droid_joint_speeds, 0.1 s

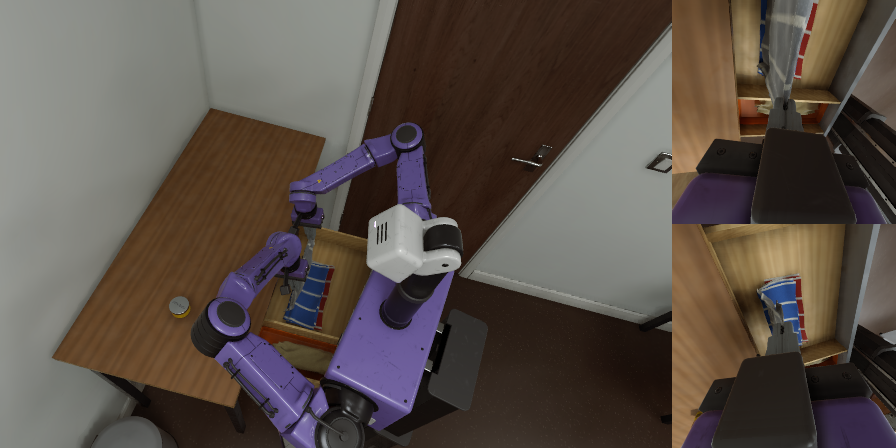R joints 130 66 29 122 73 86 -82, 363 -317 241, -21 -4 -98, -96 -20 21, 3. L joints 105 -8 63 91 -40 -69 25, 323 -129 241, -21 -5 -98, -96 -20 22, 5. Torso joints 843. Base. Camera 130 375 1365, 13 -56 -82, -90 -41 14

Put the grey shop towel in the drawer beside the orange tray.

[0.00, 0.16, -0.20, 0.16, -0.23, -0.06, 0.11, 1.00, -0.12, -0.11, -0.07, 0.07, -0.15, 0.16, 0.07, 0.95, -0.002, 0.000, 0.000, 0.00]
